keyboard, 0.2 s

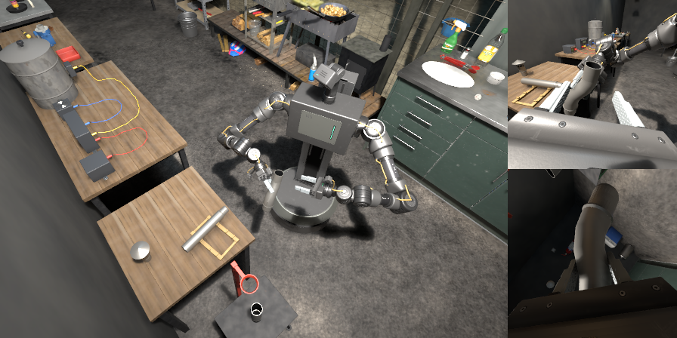R 104 1210 765, 49 40 -78, 32 75 58, 51. L 233 1123 752, -89 16 43, 46 24 85, 78. Base. Camera 2109, 0 80 60, 100 0 0

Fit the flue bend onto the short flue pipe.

R> r17 x10 L> r18
